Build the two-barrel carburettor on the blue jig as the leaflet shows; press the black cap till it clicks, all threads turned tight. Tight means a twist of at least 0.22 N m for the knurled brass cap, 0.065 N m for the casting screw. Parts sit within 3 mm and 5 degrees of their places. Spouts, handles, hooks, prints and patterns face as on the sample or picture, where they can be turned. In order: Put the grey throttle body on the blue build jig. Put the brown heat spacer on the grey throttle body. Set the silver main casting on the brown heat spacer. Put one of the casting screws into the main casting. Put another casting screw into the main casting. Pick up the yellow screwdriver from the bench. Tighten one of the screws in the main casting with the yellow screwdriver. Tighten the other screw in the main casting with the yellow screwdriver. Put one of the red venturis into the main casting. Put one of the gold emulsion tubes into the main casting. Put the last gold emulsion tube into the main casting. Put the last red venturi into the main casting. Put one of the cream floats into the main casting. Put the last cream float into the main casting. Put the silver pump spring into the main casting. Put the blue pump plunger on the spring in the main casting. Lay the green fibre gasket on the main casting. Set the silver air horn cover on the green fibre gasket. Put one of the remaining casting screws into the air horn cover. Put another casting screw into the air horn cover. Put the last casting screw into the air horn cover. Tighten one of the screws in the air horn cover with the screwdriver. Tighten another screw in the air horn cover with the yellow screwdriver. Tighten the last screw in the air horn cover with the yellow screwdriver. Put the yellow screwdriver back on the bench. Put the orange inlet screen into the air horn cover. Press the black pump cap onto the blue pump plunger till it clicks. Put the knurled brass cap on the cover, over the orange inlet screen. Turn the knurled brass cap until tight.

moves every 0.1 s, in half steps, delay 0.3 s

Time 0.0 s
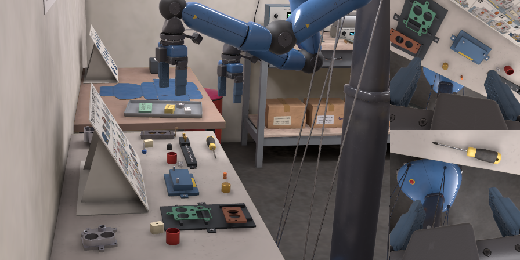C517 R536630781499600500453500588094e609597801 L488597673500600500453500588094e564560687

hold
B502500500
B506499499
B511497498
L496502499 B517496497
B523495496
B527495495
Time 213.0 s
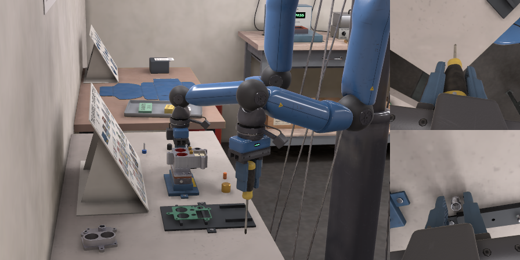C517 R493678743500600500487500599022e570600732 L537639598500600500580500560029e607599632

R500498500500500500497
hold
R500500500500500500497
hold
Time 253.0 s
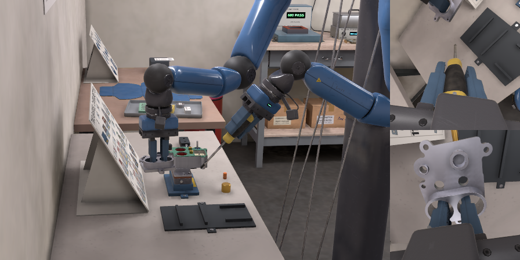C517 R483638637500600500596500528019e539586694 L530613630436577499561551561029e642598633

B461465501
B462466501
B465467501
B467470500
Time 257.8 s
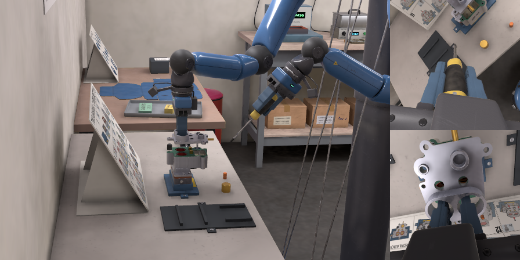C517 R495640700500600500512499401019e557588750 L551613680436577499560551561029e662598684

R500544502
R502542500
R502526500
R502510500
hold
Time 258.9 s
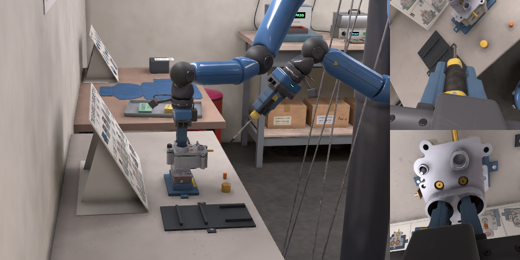C517 R495649700500600500512500401019e557588750 L551613680436577499560551561029e662598684

hold
hold
R502502500500500500510
hold
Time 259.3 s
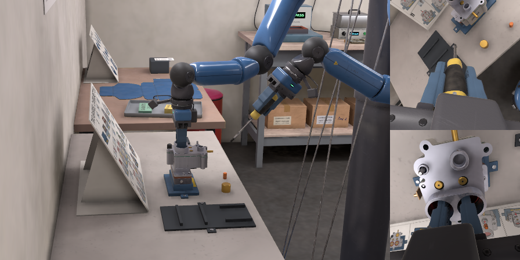C517 R495650700500600500512500401019e557588750 L551613680436577499560552561029e662598684

hold
hold
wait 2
R500496500
R500478500
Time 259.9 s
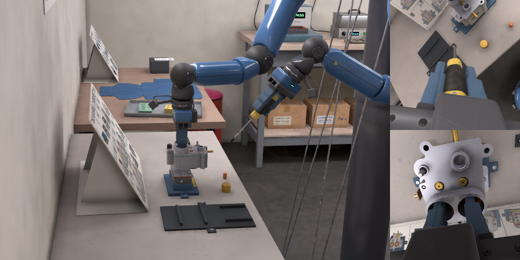C517 R495650700500600500512500401029e557588751 L551613680436577499560551561029e662598684

R500456500
R500440500
R500434500
R500446500
R500462500
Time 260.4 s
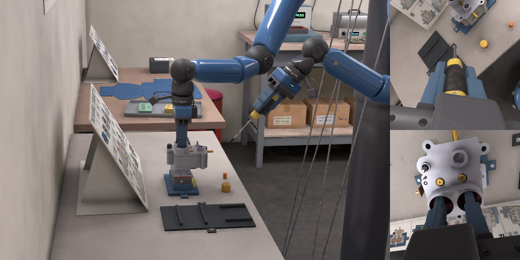C517 R495644700500600500512500401029e557588750 L551613680436577499560552561029e662598684

R500476500
R500484500
R500490500
R502492500
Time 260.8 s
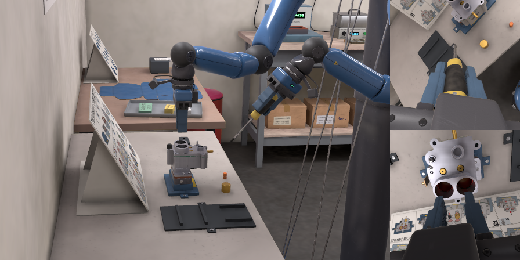C517 R495633700499600500512500401029e556588750 L551613680436577499560552561029e662598684

hold
hold
hold
hold
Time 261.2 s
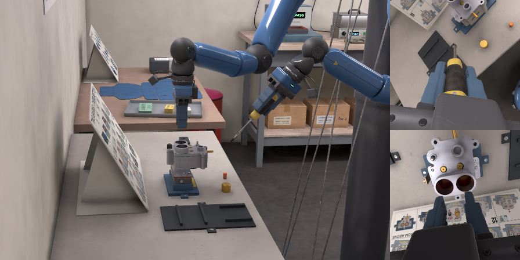C517 R495631700500600500512500401029e556588750 L551613680436577499560552561029e662598684

hold
R498500500
hold
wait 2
R502512523500512500493
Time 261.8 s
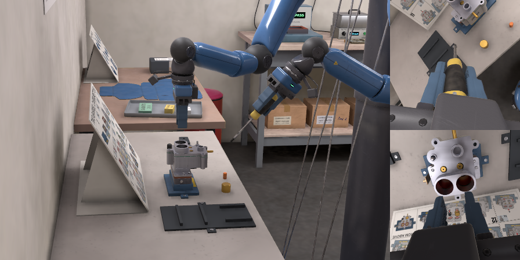C517 R495631700500600500512500401029e556587750 L551613680436577499560552561029e662598684

R504528550500530500500
R507544578500552500500
R509552595500570500500
R511556604500582500500
R509556605502590500500
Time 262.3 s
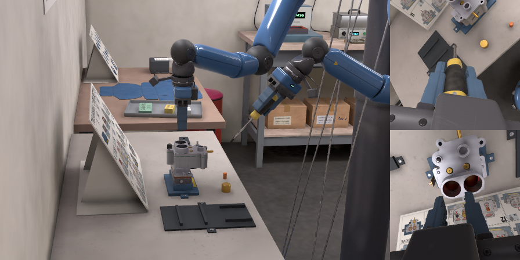C517 R495635707500600500496500400029e560591756 L551613680436577499560551561029e662598684

R510558603502594500500
R510558603500596500500
R509558603500594500500
R510556601502590500500
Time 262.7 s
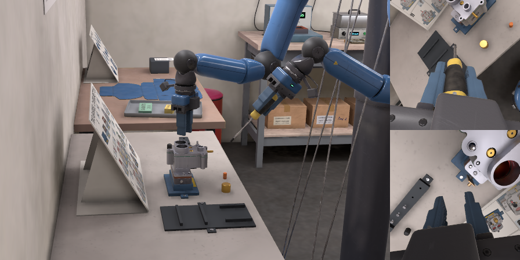C517 R497648730500600500436500423022e569597768 L551613680436577499560552561029e662598684

R510550593502576500500
R509544580500560500500
R506532557500540500500
R503520536502524500500
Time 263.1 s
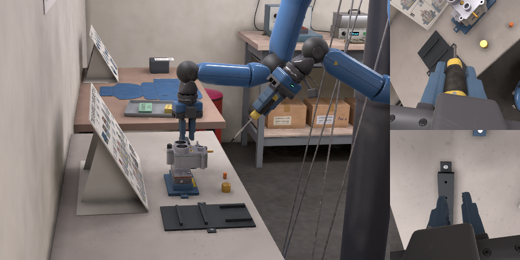C517 R499661753500600500402500482022e577599775 L551613680436577499560552561029e662598684

R502512523502514500500
R502508515500508498500
R500504508500504500500
R499502506
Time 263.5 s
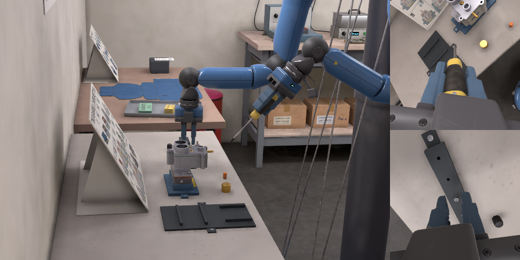C517 R501667764500600500400500509022e579600777 L551613680436577498560552561029e662598684

R501500502500502500500
R500500500
hold
hold
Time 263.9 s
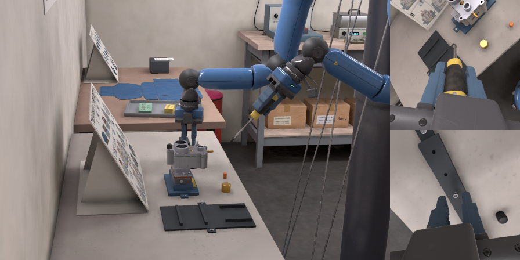C517 R501668766500600500401500512022e579600778 L551613680436577499560552561029e662598684

R500518500
R500534500502500500500
R500536500
R500528500
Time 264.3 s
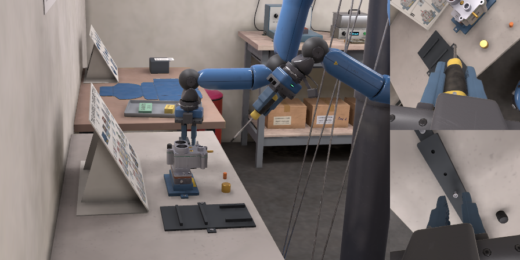C517 R501668766500600500401500513022e579600778 L551613680436577499560552561029e662598684

R502516500
hold
hold
R500498500500500500478
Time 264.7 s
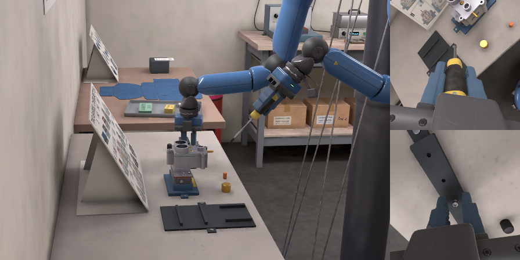C517 R501676766500600500401500513022e578600777 L551613680436577499560552561029e662598684

hold
R500500500
hold
R500500500
hold
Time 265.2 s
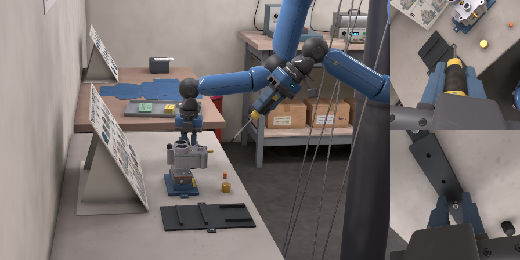C517 R501676766500600500401500513018e578600777 L551613680436577499560552561029e662598684

hold
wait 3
R500484500
R499466498500502500500
R488446483500514500500
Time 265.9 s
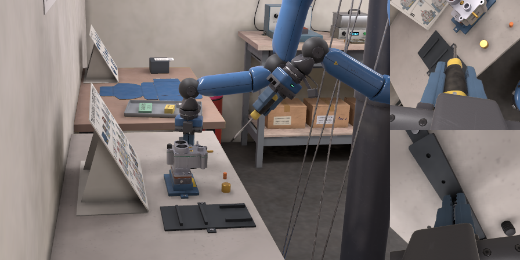C517 R501676766500600500401500513007e578600777 L551613680436577499560552561029e662598684

R474430463500528500500
R457428440500542500500
R443434422500552500500
R435440412500558500500
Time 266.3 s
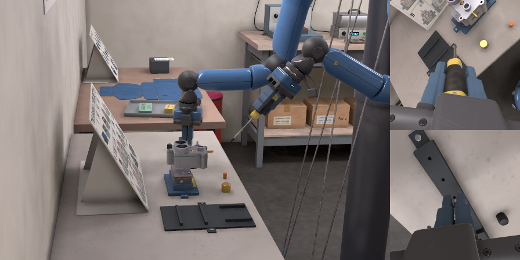C517 R498665762500600500403500524007e576599776 L551613680436577498560552561029e662598684

R436442408498562500500
R444446402498566500500
R458452395500566500500
R478464388500564500500
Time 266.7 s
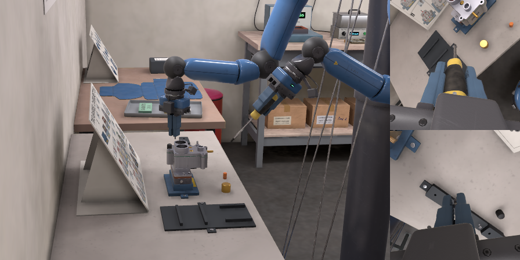C517 R486653746500600501418500557007e565596771 L551613680436577498560552561029e662598684

R498476382500562502500
R513488388500554502500
R523496400498544500500
R522498429498532500500
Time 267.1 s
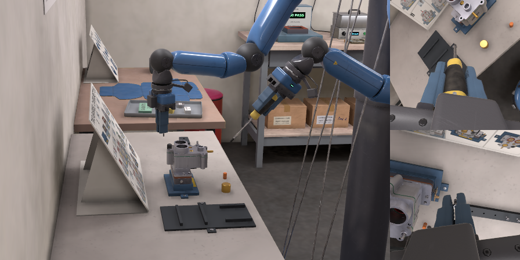C517 R479643719500600501460499592007e549586756 L551613680436577498560552561029e662598684

R515498454498520500500
R509500473498510500500
R504500483500506500500
R502500490
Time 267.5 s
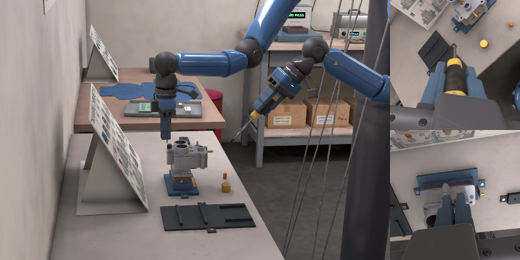C517 R483643702500600500485500599007e548583748 L551613680436577499560551561029e662598684

R502498492
hold
hold
hold
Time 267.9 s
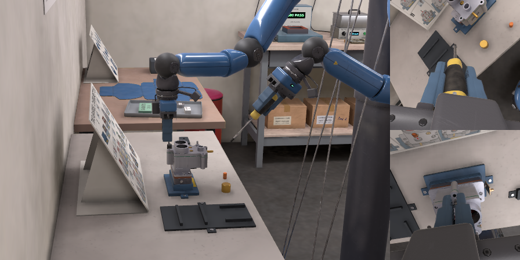C517 R484643699500600500487500599007e548582746 L551613680436577498560552561029e662598684

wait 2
R500512500500502500500
R500522500
R501522502
R500516502500500502500
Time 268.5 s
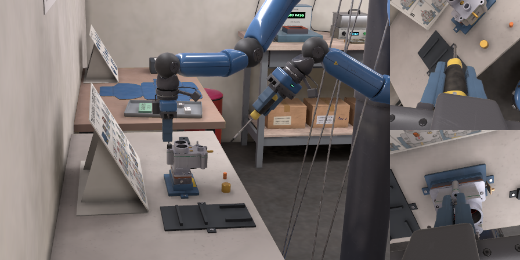C517 R484643699500600500487500599007e548582746 L551613680436577499560552561029e662598684

hold
R500502500
hold
hold
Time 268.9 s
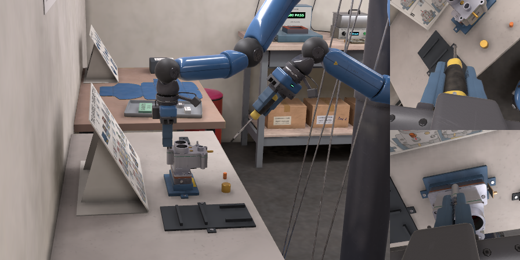C517 R484647699500600500488500599007e548582746 L551613680436577499560551561029e662598684

R500506500
R500512500
R502510500
hold
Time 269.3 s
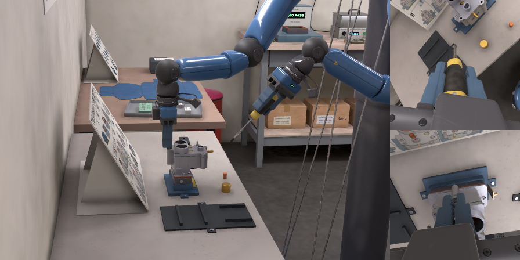C517 R484648699500600500488500599007e548582746 L551613680436577499560552561029e662598684

hold
R500500500498500500510
R500500500498500500507
R500500500500500500500
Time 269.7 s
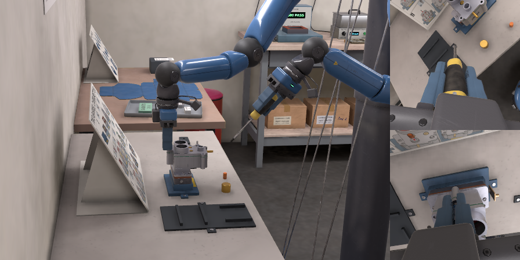C517 R484650699500600500488500599007e548582746 L551613680436577499560551561029e662598684

hold
R500498500
R500490500
R501480502
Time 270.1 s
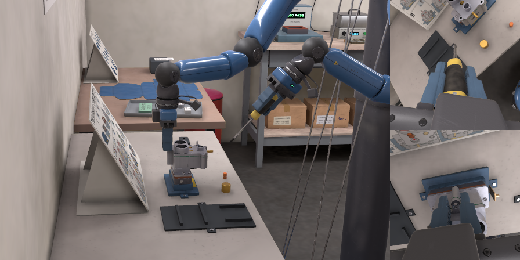C517 R484650699500600500488500599014e548582746 L551613680436577499560552561029e662598684

R503462511
R506452526500500500507
R509466554
R515494580
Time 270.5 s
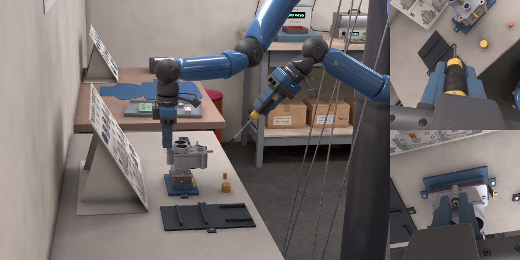C517 R484645700500600500488500599014e549583747 L551613680436577499560551561029e662598684

R521522600
R522540611
R522546612
R520546610
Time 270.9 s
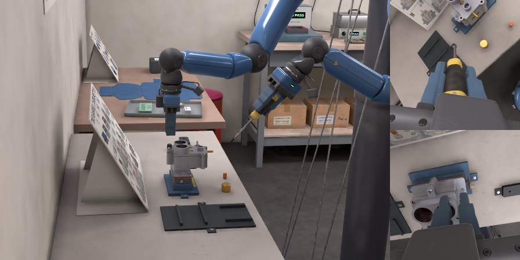C517 R486642713500600500488500599021e553588754 L551613680436577499560551561029e662598684

R520546610
R522548611
R522548611
R521546608500498500500
